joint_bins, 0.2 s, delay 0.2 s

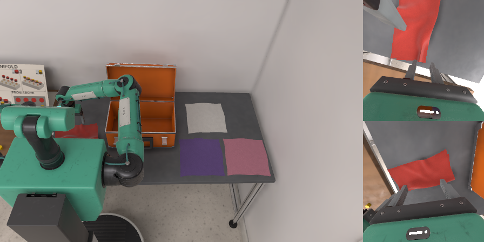R joints 99 -3 -114 82 -78 67 -99, 549 127 114, 1 0 -100, -1 -100 0, 89. L joints 91 60 -113 119 85 -58 -22, 482 242 75, 3 -23 -97, -99 -16 1, 35. Torso joints 709. Base. Camera -436 -363 1329, 64 -8 -77, -3 -100 8

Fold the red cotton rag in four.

128 128 128 128 128 128 128 205 122 123 127 122 124 132 128 81 128 128 128 128
